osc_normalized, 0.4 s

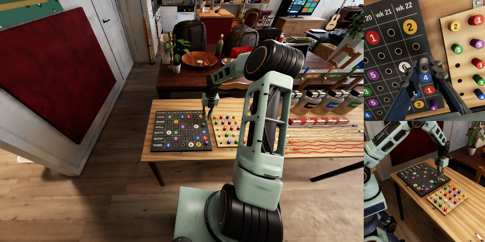R 583 44 905, -1 -1 -100, 15 -99 0, 21. Base. Camera -3 145 1536, 64 8 -77, 12 -99 0

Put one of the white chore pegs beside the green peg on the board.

[0.133, 0.102, -0.173, 0.000, 0.000, 0.000, 0.83, 0.000, 0.000, 0.000]
